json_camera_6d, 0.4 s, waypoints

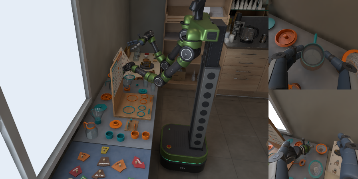R -34 -418 1989, -90 43 -3, -27 -50 82, 126, tips 0 -75 146, 12 74 147, -12 74 147. L -205 -95 2028, -67 71 21, -27 -50 82, 54, tips 0 36 145, 12 -33 146, -12 -36 147. Base. Camera 1075, -1 -85 -52
{"right": {"position": [-0.034, -0.418, 1.989], "rotation": [-0.335, -0.754, -0.565, -0.268, -0.499, 0.824], "gripper": 0.126, "thumb": [0.000, -0.075, 0.146], "index": [0.012, 0.074, 0.147], "middle": [-0.012, 0.074, 0.147]}, "left": {"position": [-0.205, -0.095, 2.028], "rotation": [-0.688, -0.499, -0.527, -0.271, -0.497, 0.824], "gripper": 0.054, "thumb": [0.000, 0.036, 0.145], "index": [0.012, -0.033, 0.146], "middle": [-0.012, -0.036, 0.147]}, "base": [0.000, 0.000, 0.000]}

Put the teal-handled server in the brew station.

{"right": {"position": [-0.034, -0.418, 1.989], "rotation": [-0.335, -0.754, -0.565, -0.268, -0.499, 0.824], "gripper": 0.126, "thumb": [0.000, -0.075, 0.146], "index": [0.012, 0.074, 0.147], "middle": [-0.012, 0.074, 0.147]}, "left": {"position": [-0.183, -0.164, 1.982], "rotation": [-0.702, -0.537, -0.468, -0.167, -0.515, 0.841], "gripper": 0.039, "thumb": [0.000, 0.013, 0.139], "index": [0.012, -0.012, 0.141], "middle": [-0.012, -0.015, 0.142]}, "base": [0.000, 0.000, 0.000]}
